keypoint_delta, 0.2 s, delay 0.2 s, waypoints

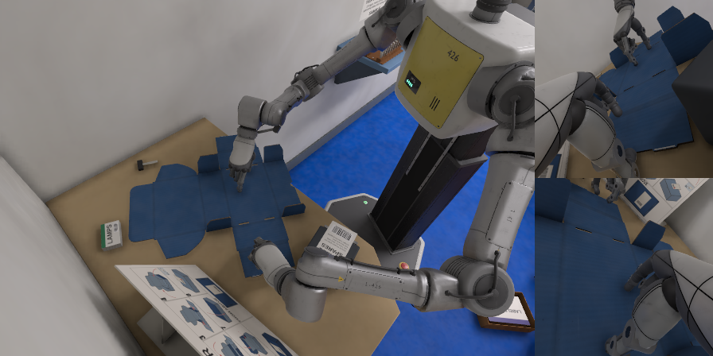R -43 796 656, 0 100 0, -32 0 -95, 51, tips 11 5 134, 16 96 135, 7 47 79, -11 44 70. L 24 799 364, -19 94 28, 53 34 -78, 33, tips 14 -15 122, 16 -82 124, 7 -47 80, -11 -44 71. Base. Camera 814, 3 77 64, 100 -4 0

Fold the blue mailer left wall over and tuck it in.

R499503507502499496501500506t500500500i500500500m500500502r500500501 L483505526491493515510503492t501492500i500500500m500500500r500500500 B500500500
